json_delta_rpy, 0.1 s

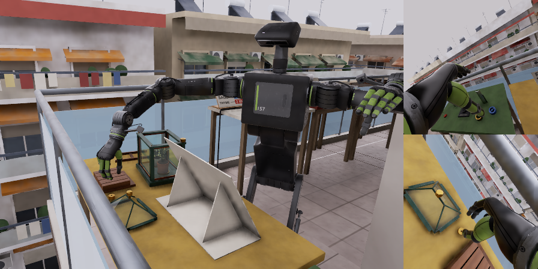R 578 -489 121, -5 5 -100, 100 0 -5, 36, tips 15 21 125, 24 73 125, 6 72 126, -10 40 66, -21 39 60. L 534 330 442, 54 -31 -78, -78 16 -60, 96, tips 15 12 123, 21 -106 124, 4 -106 125, -13 -107 122, -28 -104 102. Base. Camera 1352 274 609, -86 -42 -29, -45 89 3

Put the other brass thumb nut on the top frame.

{"right": {"position": {"x": -1.2, "y": -8.2, "z": -11.6}, "rotation": {"roll": -0.8, "pitch": -0.7, "yaw": -1.6}}}
